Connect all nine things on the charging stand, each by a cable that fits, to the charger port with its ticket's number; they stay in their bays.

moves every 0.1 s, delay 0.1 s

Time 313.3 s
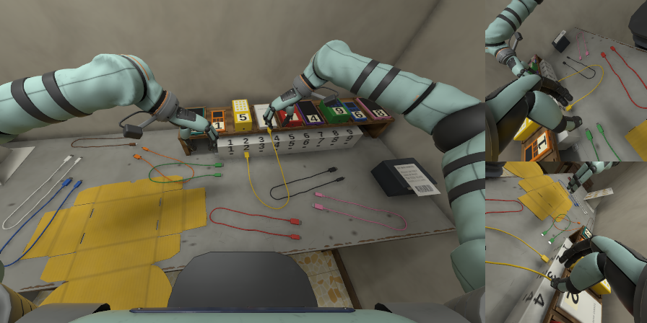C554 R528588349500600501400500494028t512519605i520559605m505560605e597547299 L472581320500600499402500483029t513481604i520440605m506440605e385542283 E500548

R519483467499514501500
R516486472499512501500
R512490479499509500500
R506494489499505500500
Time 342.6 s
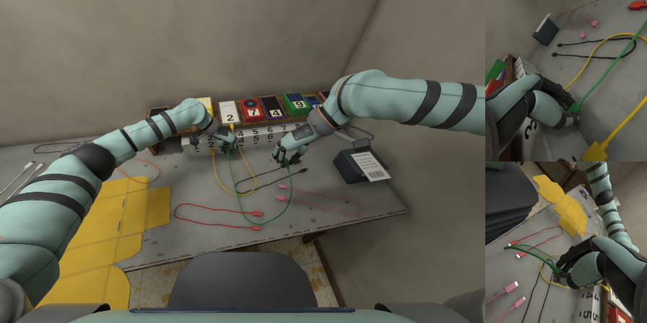C554 R528587311500600500401500488008t512527605i520548605m506548605e615537283 L485624352500600500400500498011t514475605i519450605m506452605e414573299 E500548

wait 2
Rt503518494i498491496 L499498499
L499498501
L498498502
L498498502
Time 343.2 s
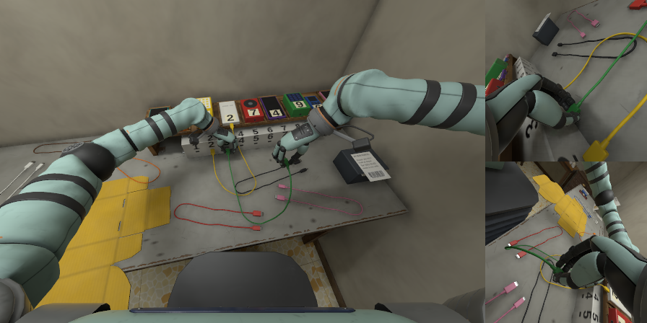C554 R528587311500600500401500488008t513527605i520547605m506548605e614537283 L484624352500600500400500498011t514475605i519450605m506452605e414573299 E500548

L498498501
L498499501
L497499501
hold
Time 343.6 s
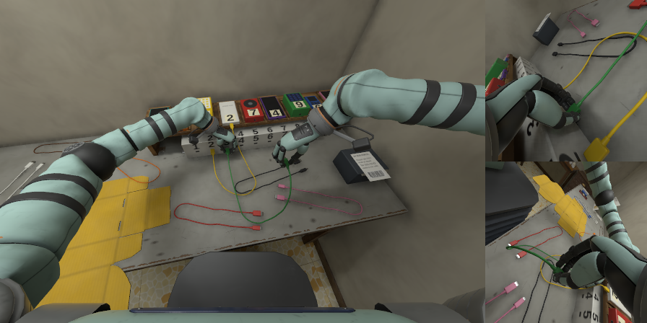C554 R528587312500600500401500488008t513527605i520547605m506548605e614537283 L484624353500600501400500499011t514474605i519450605m506451606e414573299 E500548

hold
L498499502t502473489i498512495m498514493
L498499503500501499500t502471488i498514495m498515493
L498500504t502471487m498515492
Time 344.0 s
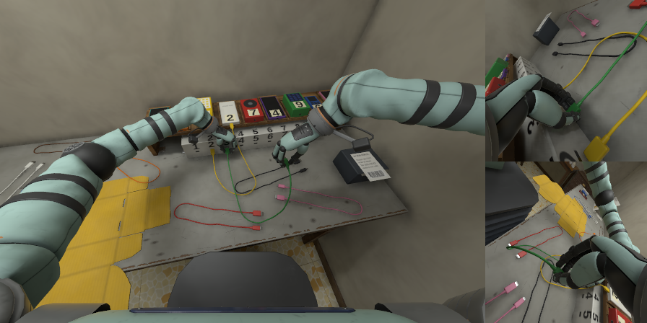C554 R528587312500600500401500488008t513527605i520547605m506548605e614537284 L483624354501600500400501499011t515474605i519449605m507451606e415573300 E500548

L498500504500501500500m497516492
Lt501470487i498515494
hold
hold
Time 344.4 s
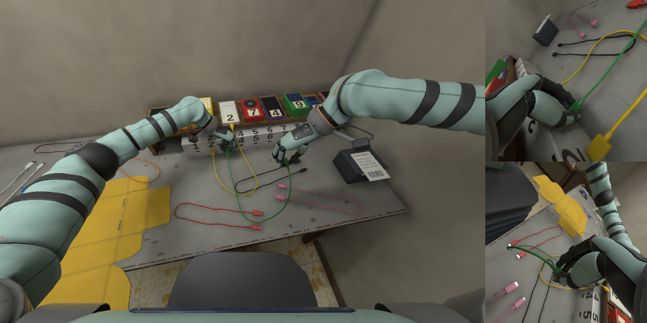C554 R528587312500600500401500488008t513527605i520547605m506548605e614537284 L483624354501600500400501501011t516474605i521449606m509451606e416573300 E500548

L498499502
L498499502500498500500t501466483i495517493m495519491
L499499503500492500500t502461478i495520491m495521488
L499500504500486500500t502460477i495521490m495522487
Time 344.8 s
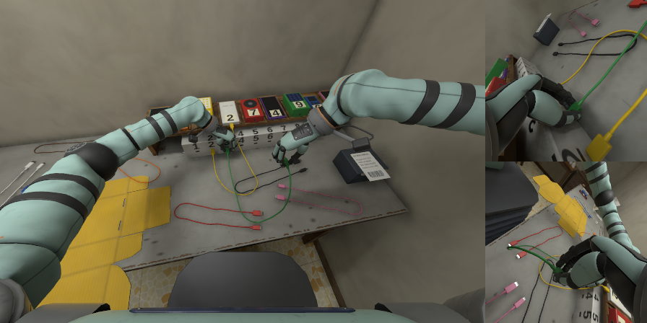C554 R528587312500600500401500488008t513527605i520547605m506548605e614537284 L484624354501600501400501498010t517473605i520449606m507451606e415573300 E500548

L497500506499486500500i498522490
L495500507499489500500
L494500507
L492500507
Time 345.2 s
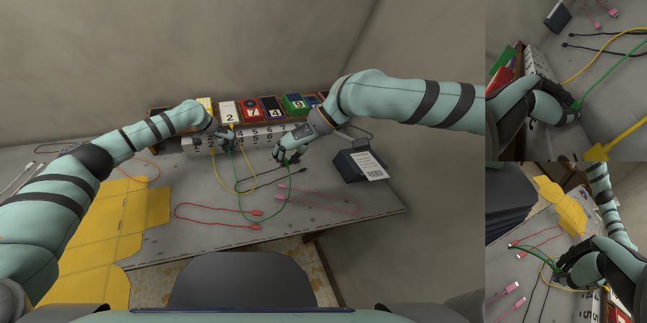C554 R527587312500600500401500488008t513527605i520547605m506548605e614537284 L484624356500600500402501482010t518472605i520449606m506451606e413573300 E500548

L491500507
L491500507
L493500507
L495500507
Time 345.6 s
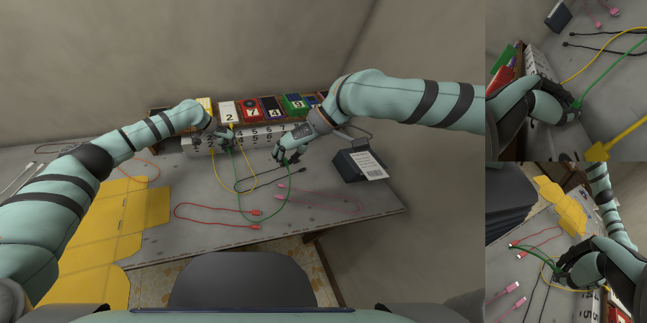C554 R527587312499600500401499488008t513527605i520548605m506548605e613537285 L483624356501600501402501482009t520471604i521448606m507451606e412573300 E500548

L495500507
hold
hold
L491501506499500500500
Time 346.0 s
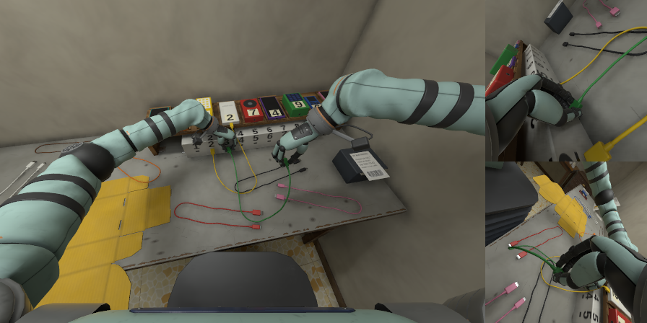C554 R527587312500600500401500488008t513527605i520548605m506548605e614537285 L484624357501600501402501482009t520471604i521448606m507451606e413573300 E500548

L488502506499501500500
L487501506500501501500
L488501506500500501500
L492500506499497500500
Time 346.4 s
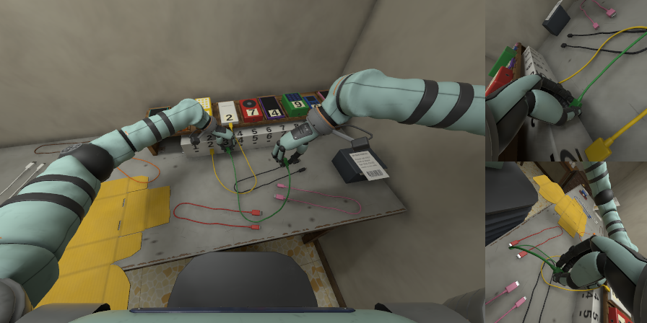C554 R527587312499600500401499488008t513527605i520548605m506548605e613537285 L482624357501600501401501485009t521469604i521446607m507449607e412573300 E500548

L495500507499493500500t498464478i495526489m497525486
L496500507500493501500
L496500507500495501500
L494501507499499500500
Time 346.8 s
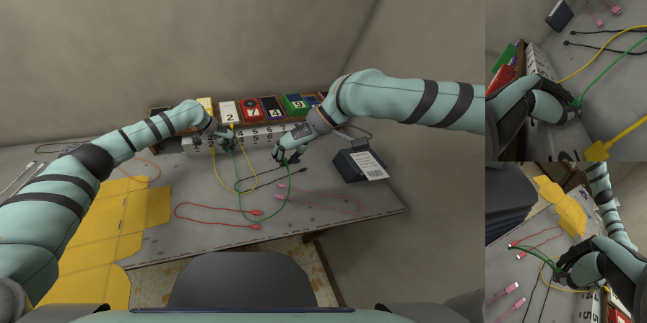C554 R527587312500600500401500488008t513527605i520548605m506548605e614537285 L484624357500600502402501480009t521470604i521446606m506450607e413573300 E500548

L491501507499502500500
hold
hold
L492500507499497501500
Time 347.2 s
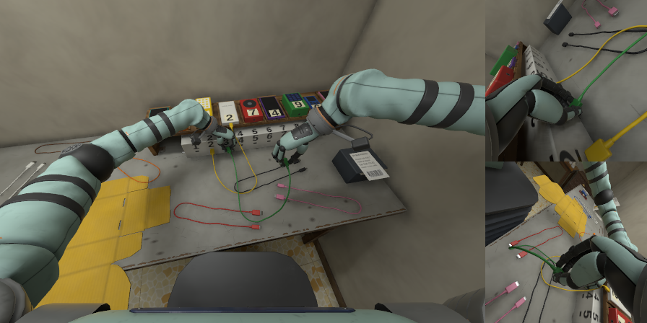C554 R527587312499600500401499488008t513527605i520548605m506548605e613537285 L483624357501600501401501483009t522469604i521446607m506450607e412573300 E500548

hold
hold
L493501502t499464479i496524490m498523487
L494501499t498474487i497519493m498517491
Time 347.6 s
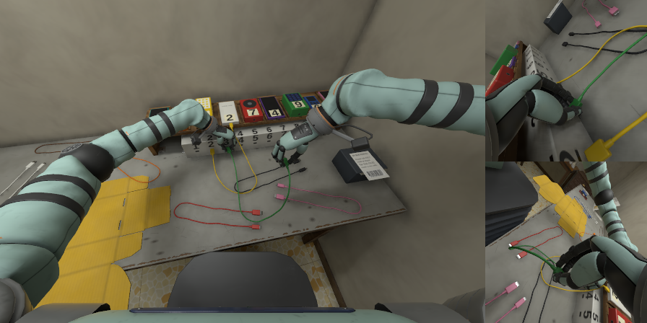C554 R527587312500600500401500488008t513527605i520548605m506548605e613537285 L483624357501600502402501483009t522469604i520446607m506450607e413573300 E500548

L494501499t494494497i500506497m500503496
Lt492509500i501496499m500493498
L494500498499499500500t491511500i499495498m497492498
L496499499t491512500i499496499m498492499
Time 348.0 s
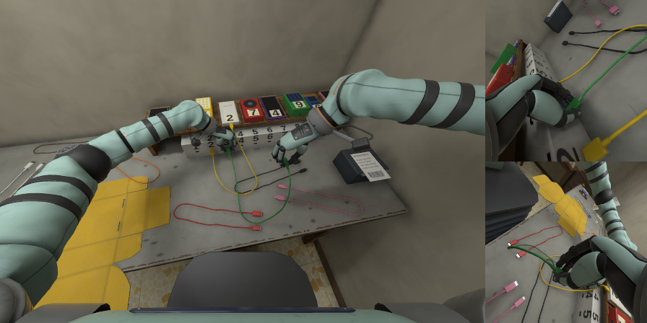C554 R527587312500600500401500488008t513527605i520548605m506548605e614537283 L482624355500600501402501481016t517473604i520444606m507445605e412573298 E500548

Lt497507501i500497500
L499499499t500502500i500499500m498497500
L499499497499499501500
L499500495498498501500t501499500i500501500e499496501
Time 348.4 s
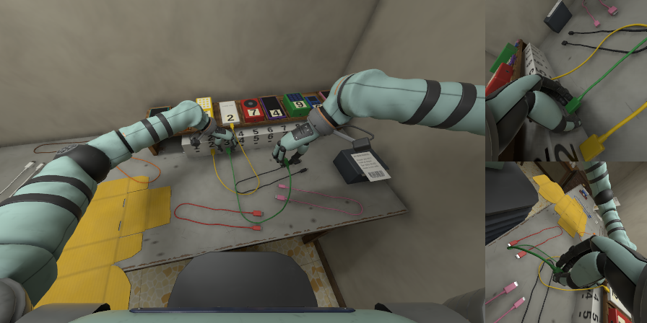C554 R528587312500600500401500488008t513527605i520548605m506548605e615537283 L482625355500600501402500481029t512481604i520440605m505439605e412573298 E500548

L499500494m499500500
L499500494m501502500
L499500495500499500500
hold
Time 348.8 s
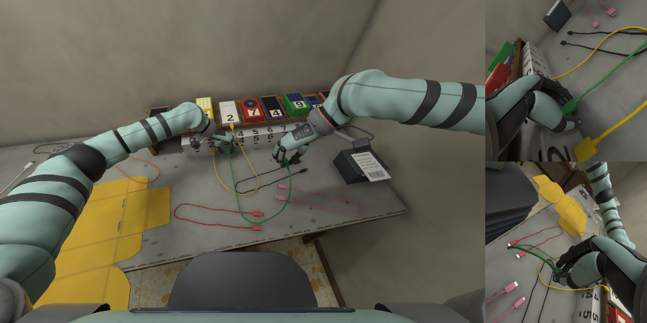C554 R528587311500600500401500488008t513527605i520548605m506548605e615537283 L482625353500600499402499479028t513481604i520440605m505439605e410572297 E500548

hold
Li500501500
Lt500498500i500503500m500502500
Lt500496500i500505500m500504500
L500498498t500496500i500499500
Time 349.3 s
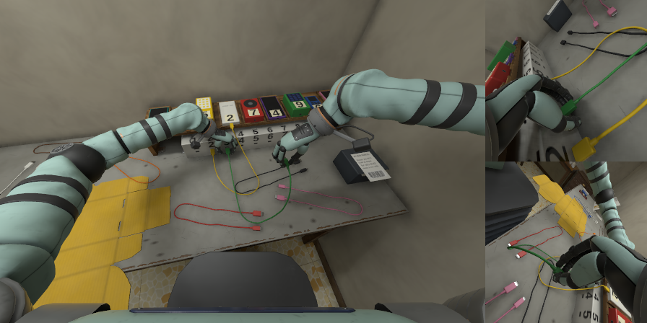C554 R528587311500600500401500488008t513527605i520548605m506548605e615537283 L482625352500600499402499479027t513480604i520441605m505440605e410572297 E500548

Lt500496500i500499500m500499500
Lt500496500i500498500
hold
Lt500497500
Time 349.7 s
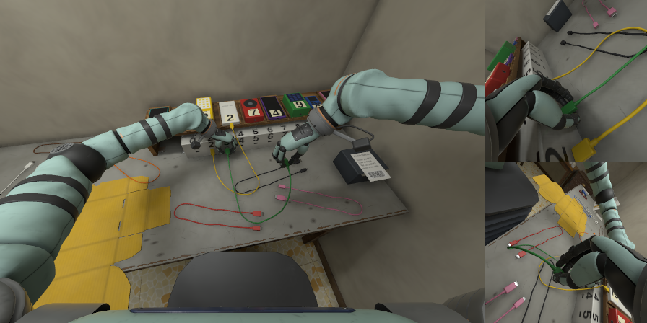C554 R528587311500600500401500488008t513527605i520548605m506548605e615537283 L482625352500600499402499479021t513475604i520441605m505441605e410572297 E500548

Rt504518493m499492496 Lt500496500
hold
Lt500496500
Lt500497500
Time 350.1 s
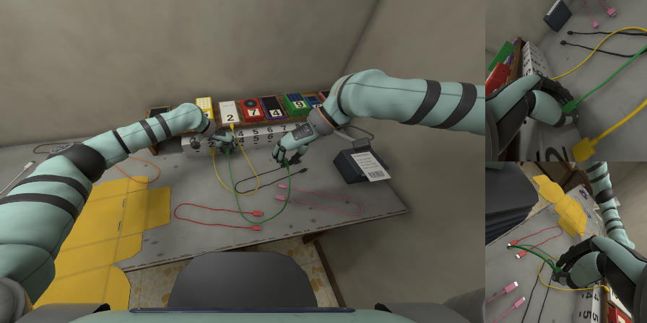C554 R528587311500600500401500488008t514528605i521548605m505548605e615537283 L482625352500600499402499479018t513471604i520441605m505440605e410572297 E500548

Lt500497500
Rt501518494m500493497 Lt500496500
Lt499500500i500501500
Lt501491497i499506499m500505499
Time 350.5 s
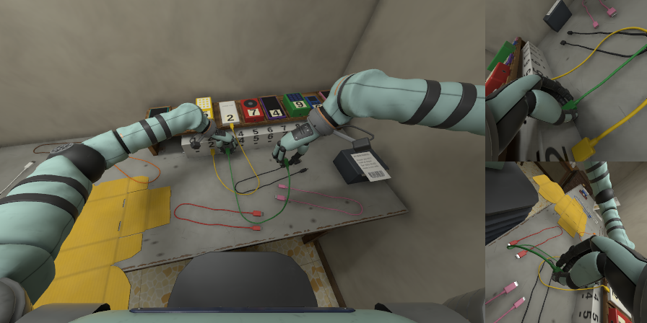C554 R528587311500600500401500488008t514528605i521548605m505548605e615537283 L482625352500600499402499479015t513469605i520441605m505440605e410572297 E500548

Lt502481491i499511497m500510497
Lt503474487i498514496m499513495
Lt503476487
Lt503476488i498514496
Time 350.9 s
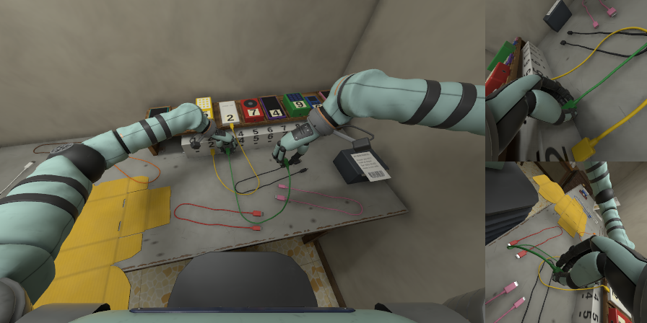C554 R528587311500600500401500488008t514528605i521548605m506548605e615537283 L482625352500600499402499479011t513466604i520443605m505442605e410572297 E500548

Lm500512496
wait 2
L499498500
L499498501
L499498501
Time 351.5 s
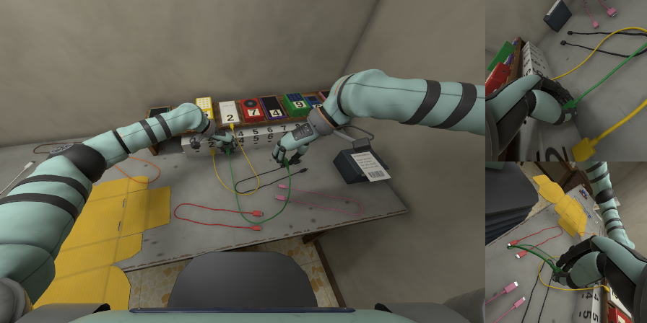C554 R528587311500600500401500488008t514528605i521548605m506548605e615537283 L482625352500600499402499479011t513466604i520443605m505442605e410572297 E500548

L499498501
hold
hold
L498498502t503468481i498519494m499516493
L498498503500501500500t503467479i498520493m499517492
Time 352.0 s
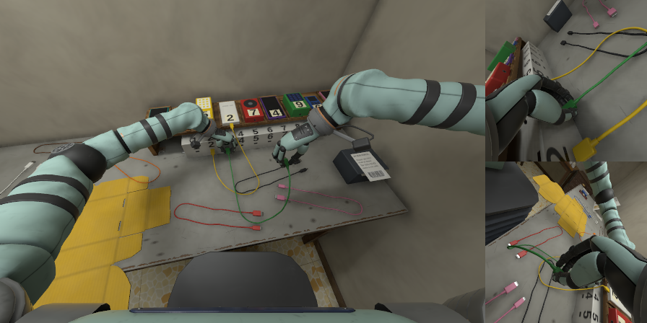C554 R528587312500600500401500488008t514528605i521548605m506548605e614537283 L482625353500600499402500479011t514466604i520443605m505443605e410572298 E500548

L497498504t503466479m499518492
L497498505i497521492
L497498506501500500500
L496498506
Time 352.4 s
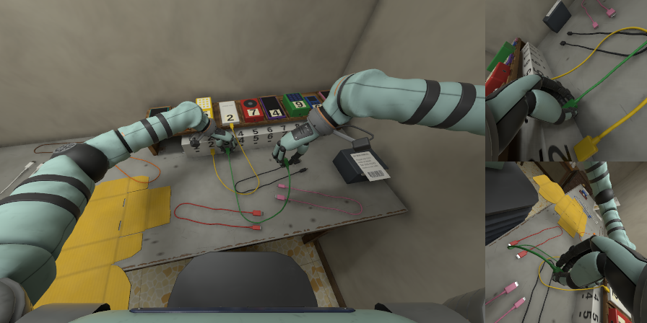C554 R528587312500600500401500488008t514528605i521548605m506548605e614537284 L482625354500600498402499481010t515466604i522443605m506443605e411572299 E500548

L494498506
L494498506
L496499506t503466478i495520493
L499499506
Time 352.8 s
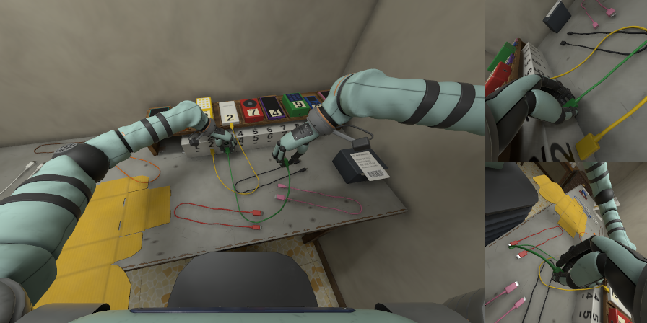C554 R527587312500600500401500488008t514528605i521548605m506548605e614537284 L481625355500600499402500481010t516466604i523443605m506442605e411572299 E500548

hold
hold
Rt500518494
hold
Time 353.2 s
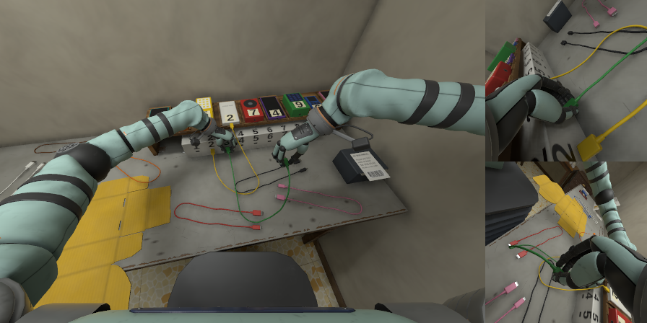C554 R528587312500600500401500488008t514528605i521548605m506548605e614537284 L482625355500600499402500481010t517466604i522442606m506443605e412572299 E500548

hold
L494499504500501500500
L492499504500503500500
L492498504
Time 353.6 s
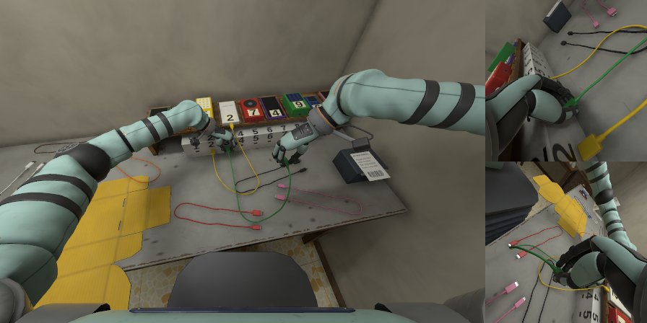C554 R528587312500600500401500488008t513528605i520548605m506548605e614537284 L482625355500600499402500482010t517465604i522442606m506443605e412573299 E500548

L492498504501500501500t500467479i496522492
L495497504501497501500
L499497505500494500500
L500498506500494500500
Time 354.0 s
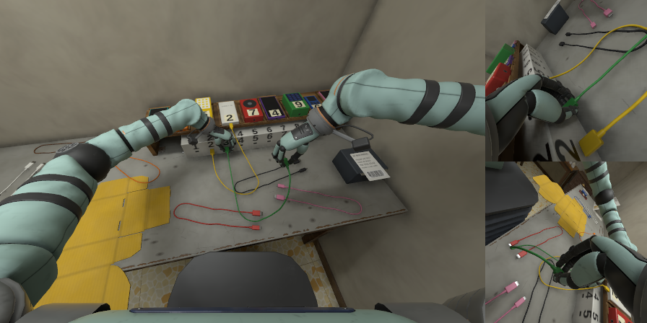C554 R527587312500600500401500488008t513528605i520548605m506548605e614537284 L480625355500600499401499484010t517465603i523442606m506442605e411572299 E500548

L500498506500495500500t502467478i495521492
L497499506500499500500
L495499506500503499500
Rt502518494
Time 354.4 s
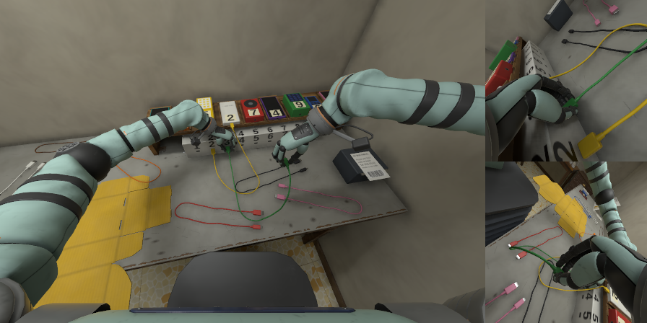C554 R528587312500600500401500488008t513528605i520548605m506548605e614537285 L482625356500600499402500481010t516465604i522442606m506442605e412572300 E500548

L496498505499498500500
hold
hold
hold
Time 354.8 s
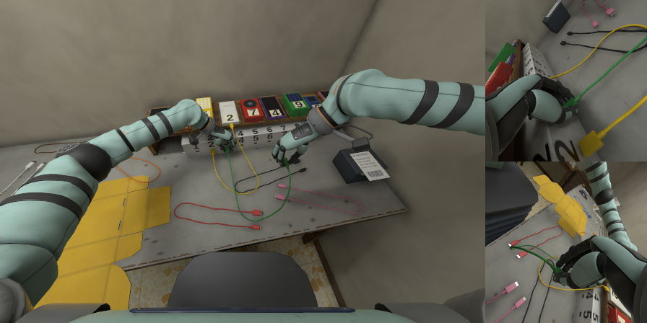C554 R528587312500600500401500488008t513528605i520548605m506548605e614537285 L481625356500600499401500483010t517465603i522442606m506442605e412573300 E500548

L497499502
L497499500
L498499499
L498499498
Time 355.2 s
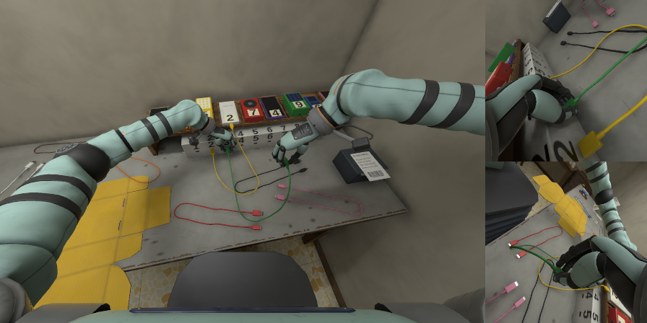C554 R528587312500600500401500488008t513528605i520548605m506548605e614537284 L481625355500600499402500482010t516465603i522442605m506442605e411572298 E500548

L498499498
hold
hold
Lt502482491i498511497m500510496
Lt501500500i500501500m500501500
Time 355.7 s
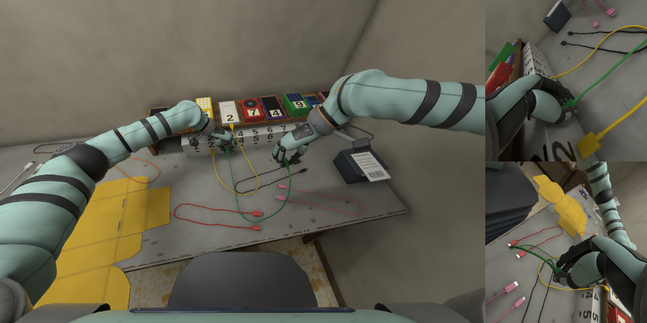C554 R528587311500600500401500488008t513528605i520548605m506548605e614537283 L481625354500600499402500481011t515465603i522442606m506442605e411572298 E500548

Lt500501500i500499500m500499500
Rt503518493 Lt500501500i500498500m500499500
Lt500501500i500498500m500499500
Lt500502500i500498500m500498500
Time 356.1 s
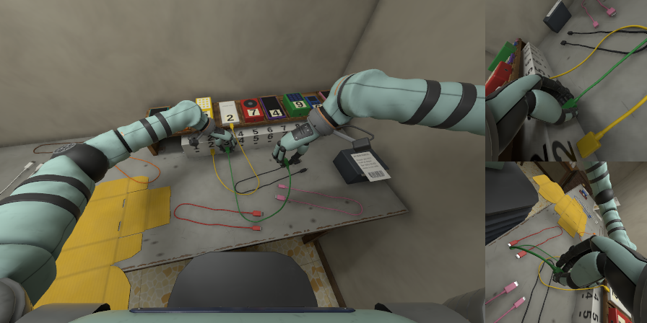C554 R528587311500600500401500488008t513528605i521548605m506548605e614537283 L481625354500600499402500481015t515467604i522439606m506439606e411572298 E500548

Lt499512500i499495499m499495499
Lt498512500i499497499m499495499
Lt498510501i499499500m499495500
Lt499506500i499502500m500497500
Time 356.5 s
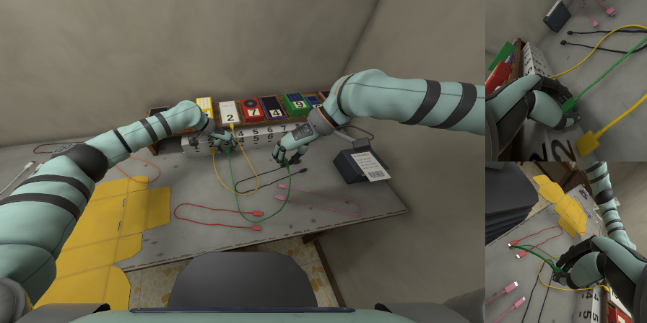C554 R528587311500600500401500488008t514528605i521548605m506548605e615537283 L481625354500600499402500481029t514477604i521435605m505435605e411572298 E500548

Lt499503500i499504500
L500498499i499505500
Li500503500
Li500503500m500501500
hold
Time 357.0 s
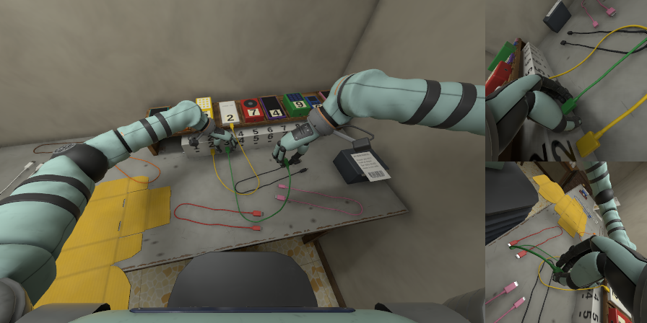C554 R528587311500600500401500488008t514528605i521548605m506548605e614537283 L481625354500600499402500481032t513481604i520439605m505432605e411572298 E500548

hold
R500499501501501500500 L500493496501500500500i500503500m500501500
R501499504501503500500 L503482491
R501499506500506500500 L504471485501499501500m500502500
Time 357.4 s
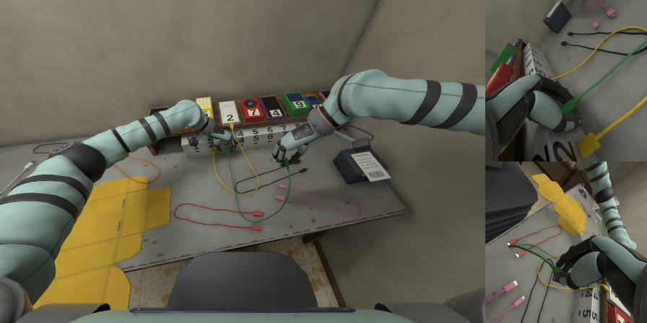C554 R528587312500600500401500489008t514528605i521548605m506548605e615537283 L481623353500600500402500481031t513481604i520440606m505434605e410572297 E500548

R501499508500509500500 L502462481m500503500
R500498509500510500500 L498458479500499500500i500499500m500504500
R500498509500510499500 L490457480m500504500
R500499509500511499500 L484458480499498499500m500504500e477472491
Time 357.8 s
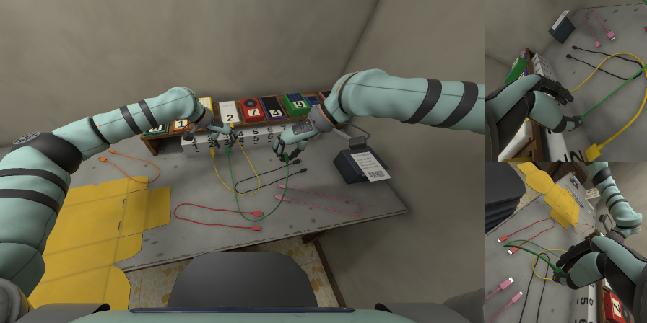C554 R528587316500600500400500503008t514528605i521548605m506548605e615536283 L481607345499600501402499479029t513481604i520441605m505437605e403563297 E500548

R500499509501511500500 L480460480
R501498509501511500500 L476465477499498500500
R501498509500510500500 L473471474499496500500
R500498510500510500500 L470476471499495500500
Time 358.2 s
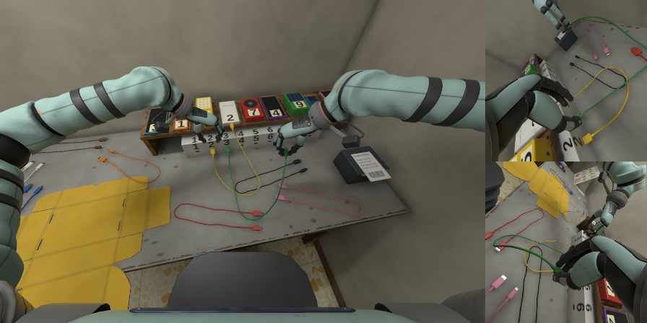C554 R529587322500600500402500521008t514528605i521548605m506548605e615535283 L471589334500600501403500474028t513481604i520441605m505440605e389549288 E500548

R500499510501511500500e496495503 L467482469499495500500
R501499509501511500500 L466486468499495500500
R501498509500510500500 L466487468499494500500
R501498508500509500500 L469488471499495500500
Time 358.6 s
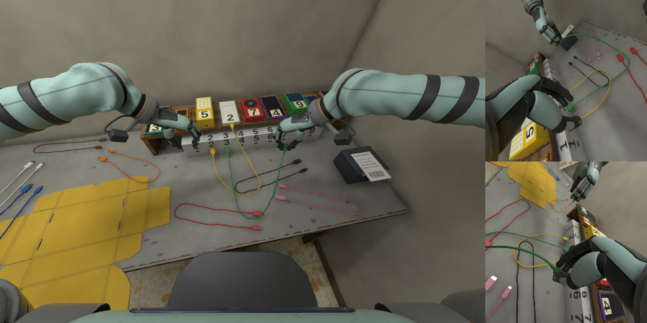C554 R529587326500600500406500535008t514528605i521548605m506548605e614533283 L458583323500600501405500467028t513481604i520441605m505440605e378543275 E500548

R501498507501508500500 L475490476499496500500
R501499504501505500500 L484494484
R501499501500502500500 L493497493499499500500
L499498498
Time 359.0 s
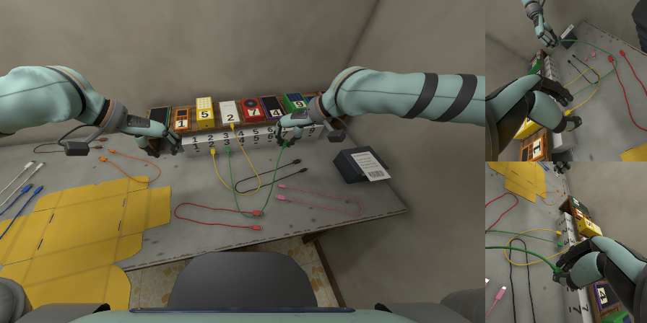C554 R529587329500600500410500544008t514528605i521548605m506548605e614532284 L449580314500600501407500462028t513481604i520441605m505440605e371537260 E500548

hold
R500499499
hold
hold
R501499498
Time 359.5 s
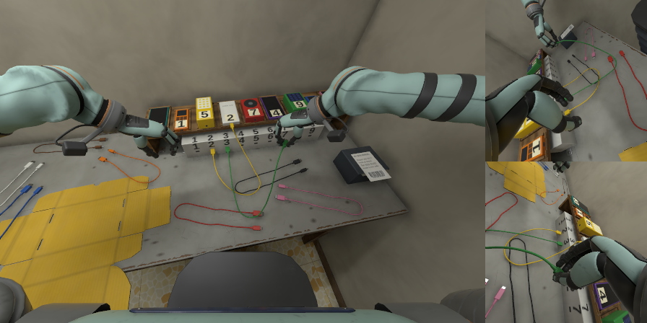C554 R529587329500600500410500544008t514528605i521548605m506548605e613532284 L449580314500600500407500462028t513481604i520441605m505440605e371536260 E500548

hold
Rt501517494m499492496
hold
hold
B501501503
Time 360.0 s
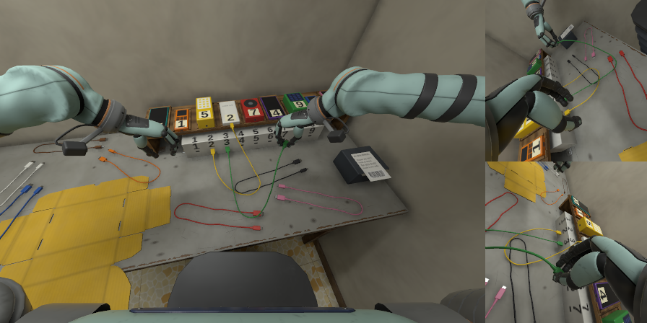C554 R529587329500600500410500544008t513528605i521548605m505548605e613532284 L449580314500600500407500462028t513481604i520441605m505440605e371536260 E500548

B502503511
B504506523
B506510536
L497500500500500500500 B508513547
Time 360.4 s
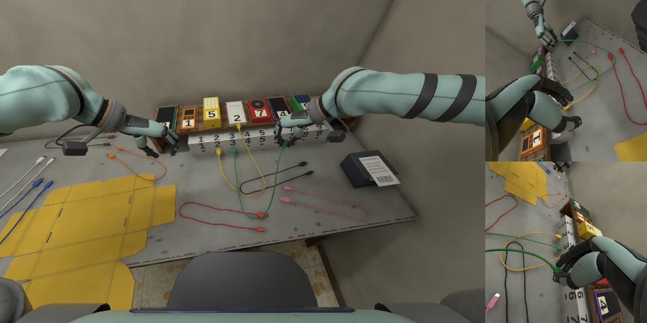C554 R529587329500600500410500544008t513528605i520548605m505548605e612533284 L448580314499600500407500462028t513481604i520441605m505440605e370536260 E500548

B509515556
B510517563
B511519570
B511520573
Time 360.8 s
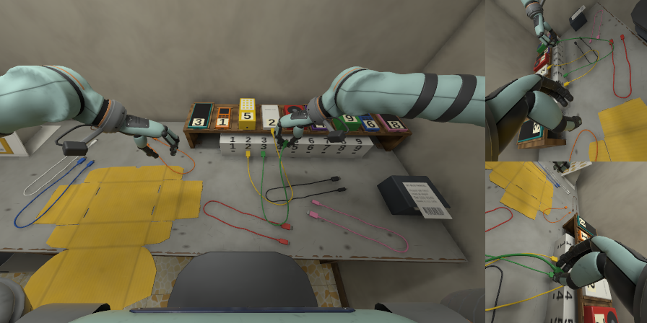C554 R529587329500600500410500544008t513528605i520548605m505548605e616532280 L448580314499600500407499462028t513481604i520441605m505440605e373536262 E500548

B512521574
B512521573
B511519570
B510518565
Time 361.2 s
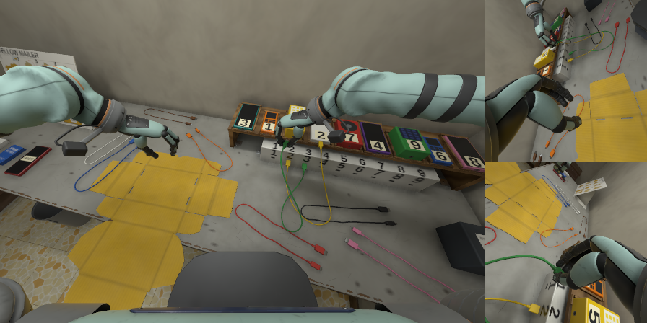C554 R529587329500600500410500544008t513528605i520548605m505548605e616532279 L449580314500600500407500462028t513481604i520441605m505440605e373536262 E500548

B509516558
B508513549
B506510538
B505507526
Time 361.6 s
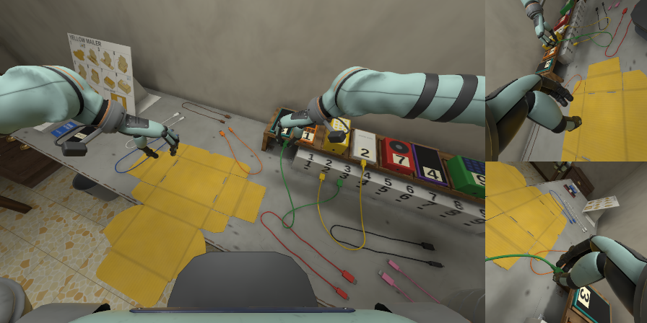C554 R530587329501600500410501544008t513528605i520548605m505548605e616532281 L449580314500600500407500462028t513481604i520441605m505440605e373536261 E500548

B503504514
hold
hold
hold
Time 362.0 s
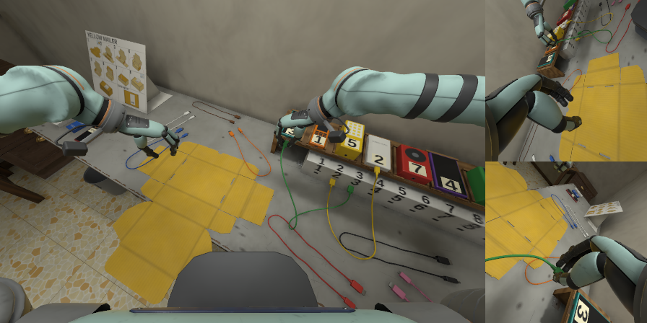C554 R530587329500600500410500544008t513528605i520548605m505548605e614532283 L449580314499600500407500462028t513481604i520441605m505440605e371536259 E500548

hold
hold
hold
R498510507500501500500 L503499501
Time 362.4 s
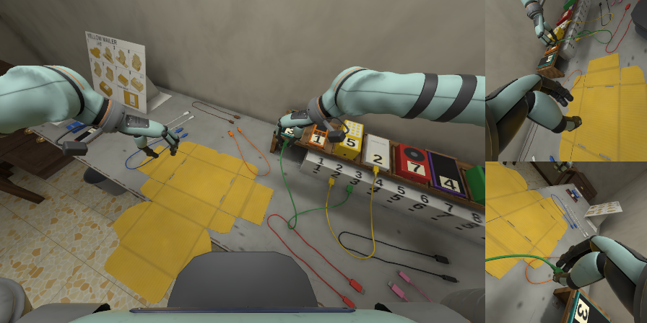C554 R529587329500600500410500544008t513528605i520548605m505548605e613532284 L448580314499600500407500462028t513481604i520441605m505440605e371536260 E500548

R497519514500502500500 L506498502
R498512511 L505498502
R500503503 L502498500500500499500
R500499498
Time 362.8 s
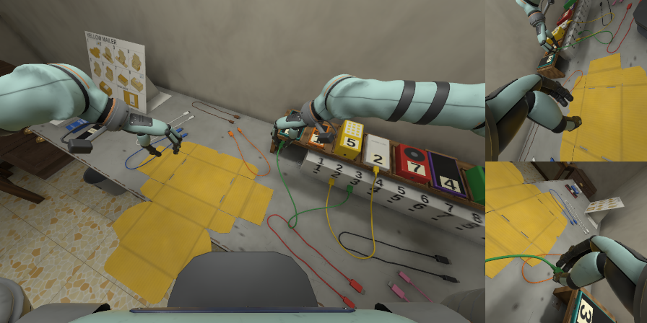C554 R528593333500600500411501546008t513528605i520548605m505548605e611536287 L450580315500600500407500462028t513481604i520441605m505440605e372537261 E500548

hold
hold
hold
R500499500
